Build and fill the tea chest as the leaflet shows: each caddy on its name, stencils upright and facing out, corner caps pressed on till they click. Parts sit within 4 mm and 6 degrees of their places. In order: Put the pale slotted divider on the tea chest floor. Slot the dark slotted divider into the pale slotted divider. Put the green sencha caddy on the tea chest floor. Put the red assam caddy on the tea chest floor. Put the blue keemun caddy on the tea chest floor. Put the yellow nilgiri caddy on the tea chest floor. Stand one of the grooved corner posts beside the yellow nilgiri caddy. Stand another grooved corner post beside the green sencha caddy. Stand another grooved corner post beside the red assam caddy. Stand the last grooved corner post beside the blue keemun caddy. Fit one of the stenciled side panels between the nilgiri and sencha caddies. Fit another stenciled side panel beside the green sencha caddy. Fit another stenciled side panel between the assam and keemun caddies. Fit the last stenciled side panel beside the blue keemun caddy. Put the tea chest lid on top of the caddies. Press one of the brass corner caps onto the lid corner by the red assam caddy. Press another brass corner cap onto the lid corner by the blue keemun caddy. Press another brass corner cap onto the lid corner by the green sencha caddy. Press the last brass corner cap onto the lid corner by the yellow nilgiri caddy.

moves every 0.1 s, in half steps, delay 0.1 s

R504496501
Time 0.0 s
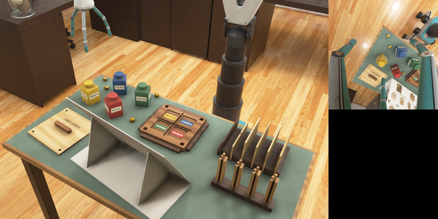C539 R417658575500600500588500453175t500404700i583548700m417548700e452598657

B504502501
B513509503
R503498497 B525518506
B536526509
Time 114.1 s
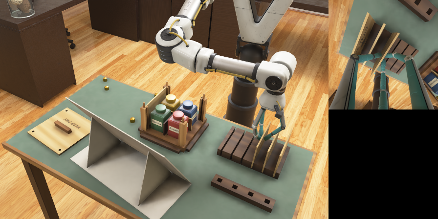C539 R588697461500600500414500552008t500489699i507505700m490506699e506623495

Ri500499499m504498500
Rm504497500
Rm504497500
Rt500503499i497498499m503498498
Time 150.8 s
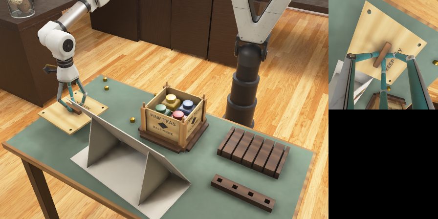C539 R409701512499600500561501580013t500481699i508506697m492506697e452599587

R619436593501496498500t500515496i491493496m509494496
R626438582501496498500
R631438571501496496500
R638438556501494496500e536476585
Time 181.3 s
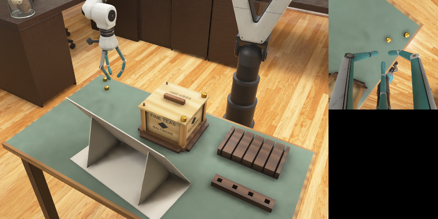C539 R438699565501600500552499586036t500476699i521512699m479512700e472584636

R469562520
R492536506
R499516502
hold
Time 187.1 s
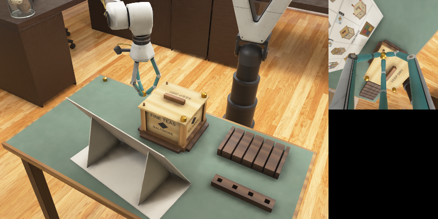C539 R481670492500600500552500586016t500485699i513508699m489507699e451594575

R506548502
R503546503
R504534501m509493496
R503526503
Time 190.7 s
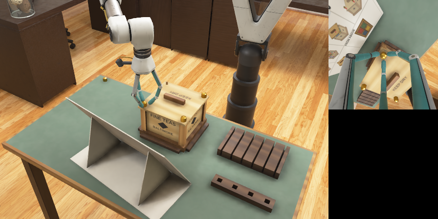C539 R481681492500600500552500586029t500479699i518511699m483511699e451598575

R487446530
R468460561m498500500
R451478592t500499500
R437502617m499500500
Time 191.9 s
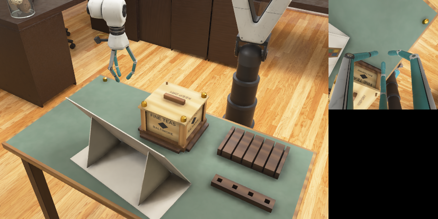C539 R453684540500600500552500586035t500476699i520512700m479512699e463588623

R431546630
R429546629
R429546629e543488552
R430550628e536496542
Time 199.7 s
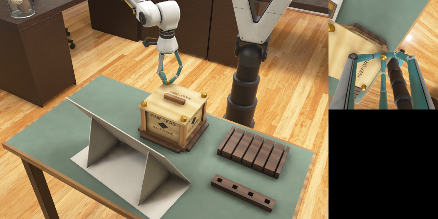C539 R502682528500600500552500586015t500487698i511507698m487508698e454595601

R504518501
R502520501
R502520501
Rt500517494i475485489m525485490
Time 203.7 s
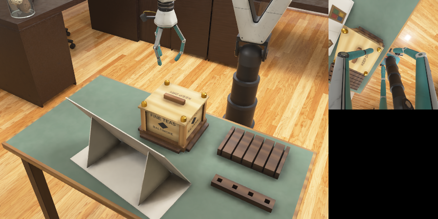C539 R501658534500600500552500586070t500459700i536521699m464521699e457589610

done
